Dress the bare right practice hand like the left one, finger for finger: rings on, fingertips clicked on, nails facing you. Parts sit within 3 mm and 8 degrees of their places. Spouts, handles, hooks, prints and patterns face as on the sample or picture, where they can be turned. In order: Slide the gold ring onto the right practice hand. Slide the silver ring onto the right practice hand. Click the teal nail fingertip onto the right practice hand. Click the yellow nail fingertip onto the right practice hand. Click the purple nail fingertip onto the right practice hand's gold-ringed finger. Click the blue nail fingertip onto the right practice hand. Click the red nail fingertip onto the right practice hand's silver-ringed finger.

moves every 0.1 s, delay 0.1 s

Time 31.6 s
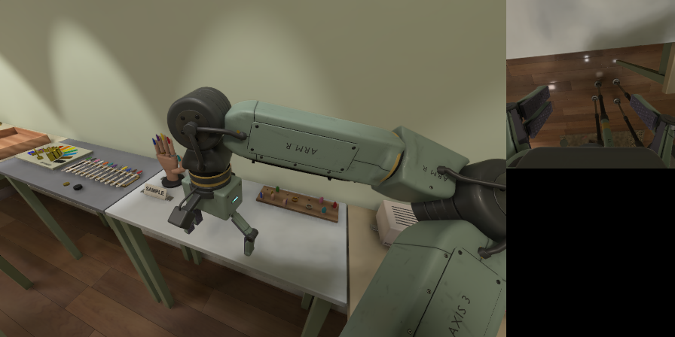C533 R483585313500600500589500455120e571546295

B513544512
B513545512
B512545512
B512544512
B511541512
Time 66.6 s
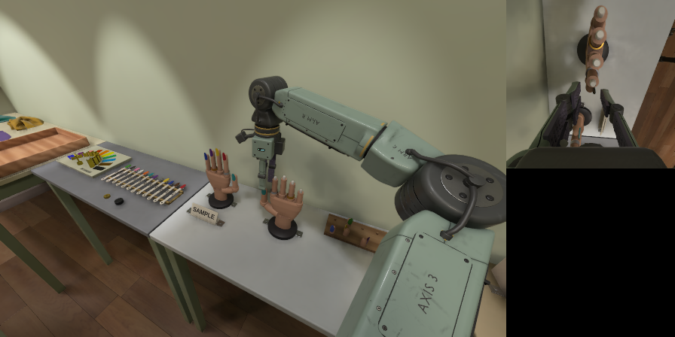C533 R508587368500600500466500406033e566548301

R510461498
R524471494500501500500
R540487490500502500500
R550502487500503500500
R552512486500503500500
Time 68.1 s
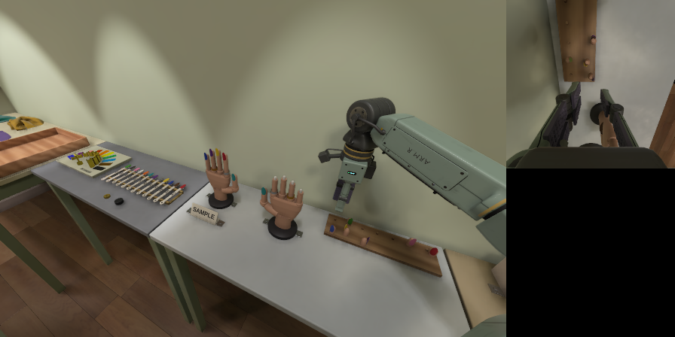C533 R564599354500600500454500411033e591560270

R517531495500501500500
R507522498
R502513499
R500505500
hold
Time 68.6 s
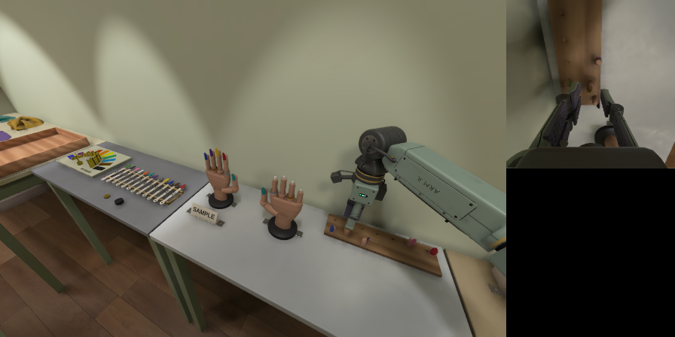C533 R572612352500600500452500412033e594567265

hold
R500506500
R500512500
R500519500
R500523500
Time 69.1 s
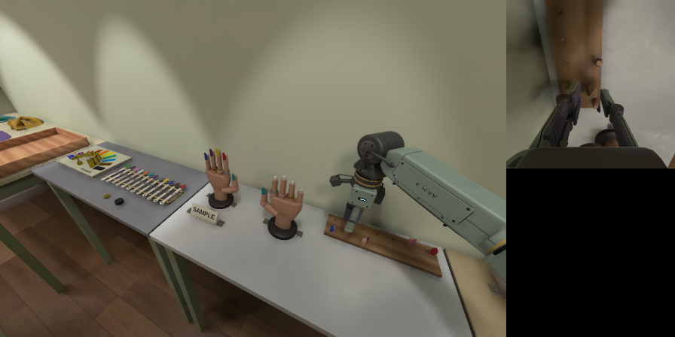C533 R572616352500600500452500412033e594568265

R500520500
R500515500
R500508500
hold
hold
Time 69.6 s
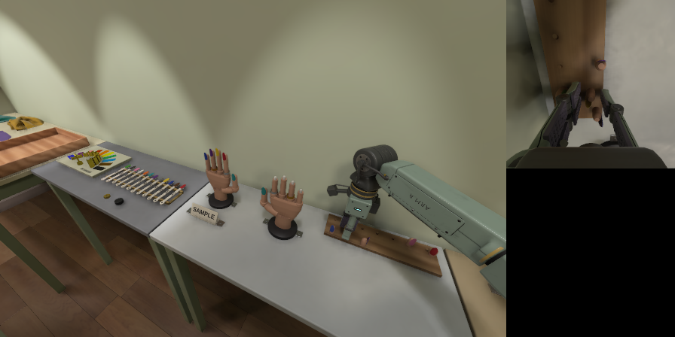C533 R572624352500600500452500412033e595573265

R500499500500500500467
hold
hold
hold
hold
hold
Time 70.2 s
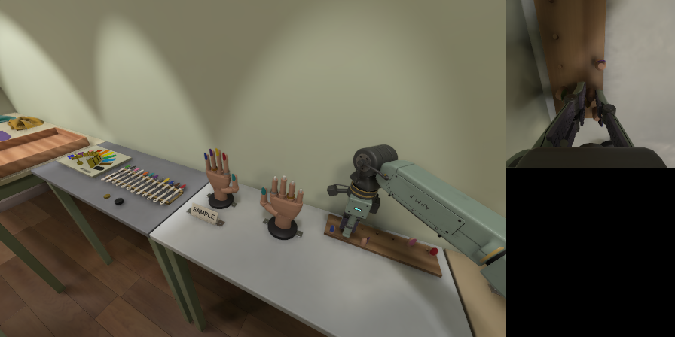C533 R572624352500600500452500412015e595573265

hold
hold
hold
hold
R500495500
R500488500
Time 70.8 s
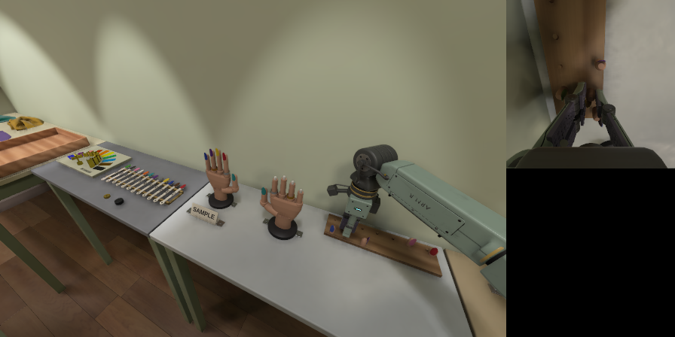C533 R572623352500600500452500412014e595572265

R500476500
R498467500500498500500
R492461501500490500500
R485458504500479500500e491473509
R475460506499466500500e488470513
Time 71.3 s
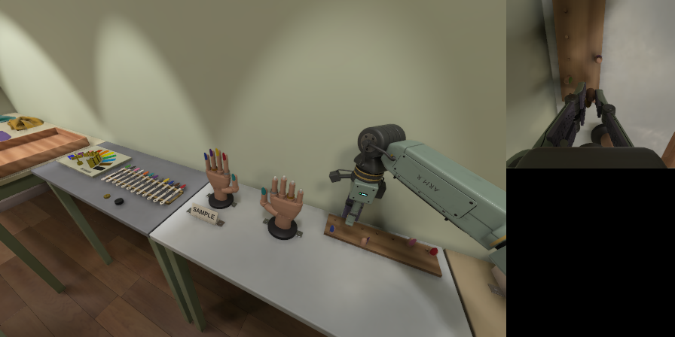C533 R570609352500600501461501408014e594566265

R468462507499455500500
R464465507500450500500
R464467508500449500500
R464467508500450500500
R463466508500449500500e483481522
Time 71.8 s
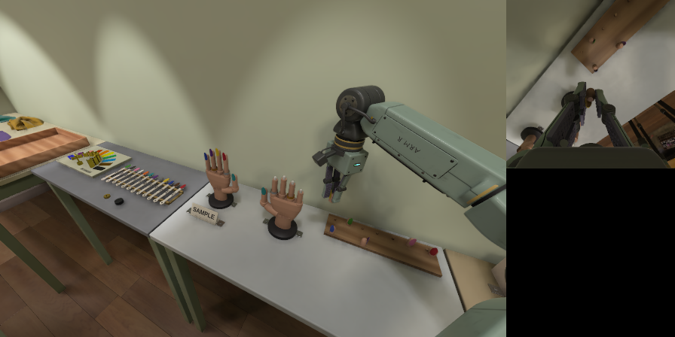C533 R555591355500600500531500405014e588557275

R464466507500449500500e481478520
R463466507500448500500e480484524
R461470508500450500500e480493529
R459473509500451500500e478495531
R460482508500459500500
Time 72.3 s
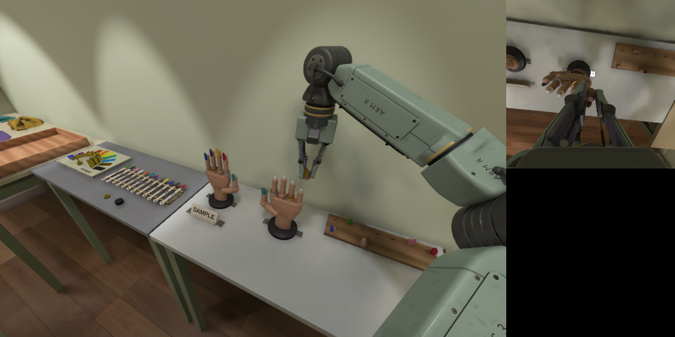C533 R536574359500600500594500466014e578549287

R464491507500468500500
R476503505500480500500
R489509503500491500500
R498508501
hold
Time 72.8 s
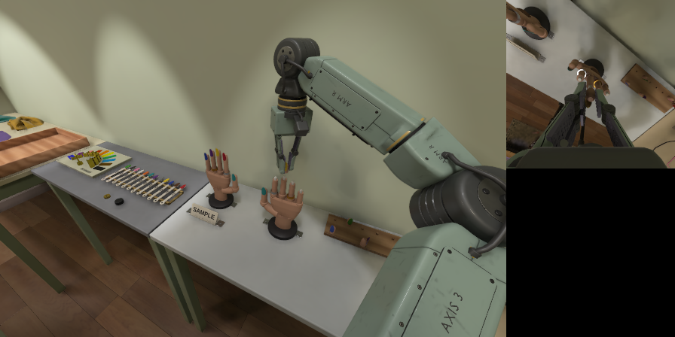C533 R521572362500600500599500515014e571550298

R500500500
hold
R500501500
R500504500
R500508500500501500500
R500510500
R501510499
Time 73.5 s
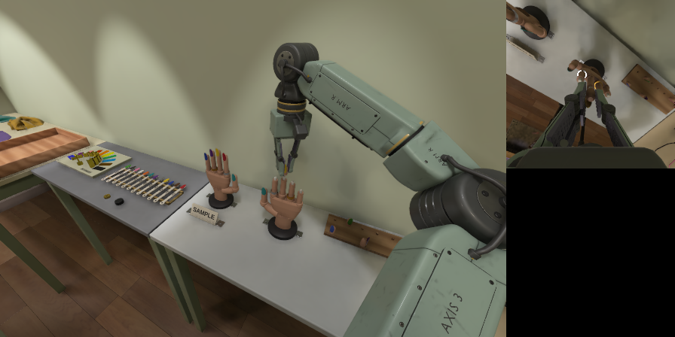C533 R521573362500600500599500514014e572551298

R501510499
R500510500
R500513500e503502497
R500515500e503500496
R500514500e503501497
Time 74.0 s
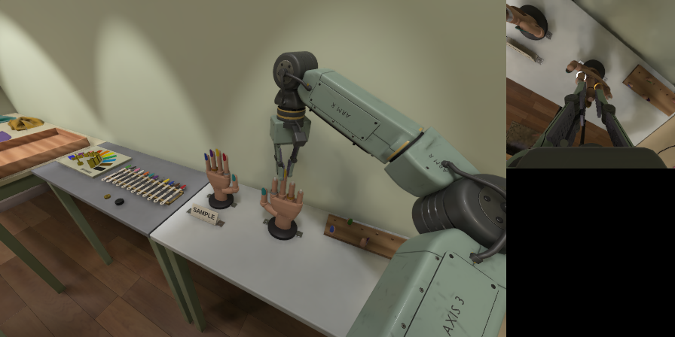C533 R521576362500600501599499513014e573552297

Re502503499
hold
hold
R500508501
R500505500
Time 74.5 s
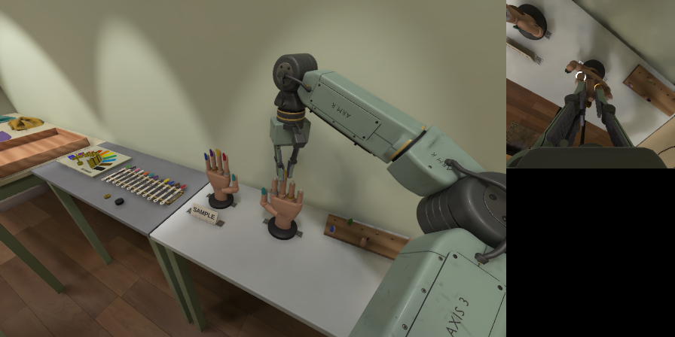C533 R521577362500600501599499513014e573551296

R500502500
R500500500
hold
hold
R500499500500500500519
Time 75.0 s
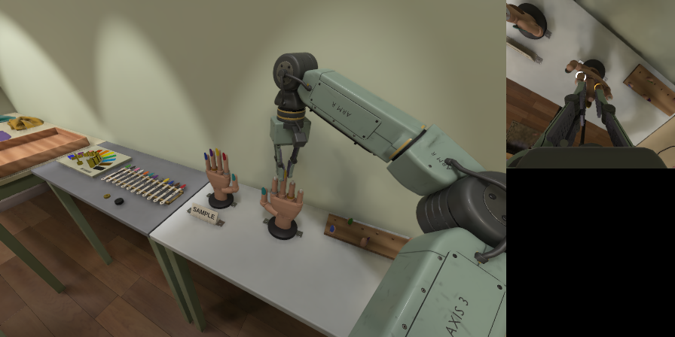C533 R521577361500600500599500513014e573551296

hold
hold
hold
hold
hold
